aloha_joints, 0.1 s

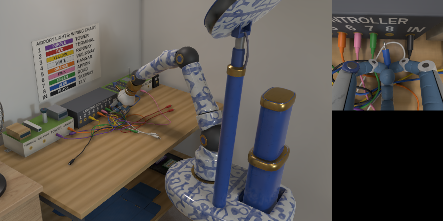R joints 26 34 17 95 -2 24 105, 657 -113 24, 48 3 -87, -41 -88 -25, 11, tips 0 -8 131, 10 6 131, 18 -11 95. Torso joints 392. Base. Camera -513 1217 960, 49 -74 -46, -82 -57 4
[0.458, 0.592, 0.289, 1.662, -0.030, 0.420, 1.836, 0.08, 0.000, -0.008, 0.131, 0.010, 0.006, 0.131, 0.018, -0.011, 0.095, 0.392, 0.000, 0.000, 0.000]

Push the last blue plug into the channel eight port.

[0.387, 0.630, 0.223, 1.546, -0.051, 0.572, 1.907, 0.06, 0.000, -0.006, 0.130, 0.008, 0.004, 0.129, 0.018, -0.011, 0.095, 0.392, 0.000, 0.000, 0.000]
